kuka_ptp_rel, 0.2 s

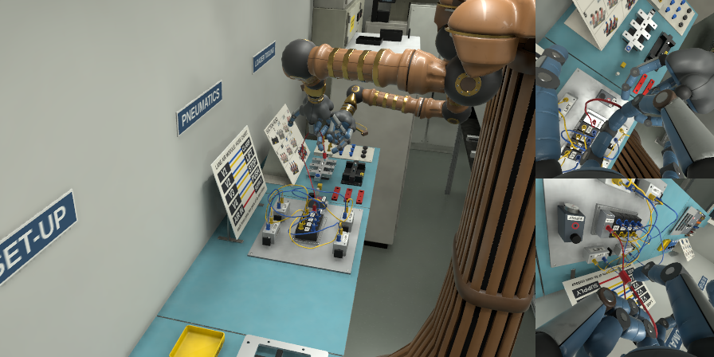R joints -69 -46 85 101 95 -85 -72, 485 -451 281, 26 73 -64, 37 53 76, 0, tips 0 32 134, 30 0 179, 0 -25 86, -30 0 179. L joints -13 89 -112 80 -89 38 -4, 533 -430 366, -1 -50 -87, -14 -86 49, 0, tips 0 7 165, 116 0 177, 1 -7 164, -123 0 175. Torso joints 655. Base. Camera 252 1447 1071, 22 -87 -44, -97 -26 2

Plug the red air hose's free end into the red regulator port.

R: PTP_REL {A1 -0.82, A2 0.52, A3 -0.62, A4 0.19, A5 -0.80, A6 0.59, A7 1.38}
L: PTP_REL {A1 0.00, A2 0.03, A3 -0.02, A4 0.06, A5 -0.05, A6 -0.02, A7 0.09}
L: GRIP(0.2)
